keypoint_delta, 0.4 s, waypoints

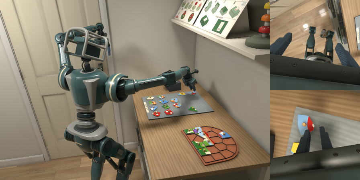R 416 757 1493, 39 89 24, 54 -1 -84, 24. L -291 446 1623, 0 100 0, 86 0 -51, 110. Base. Camera 834, -3 44 90, 100 7 0

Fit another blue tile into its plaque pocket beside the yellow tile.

R497510534497498503500498505 L500500500 B500500500
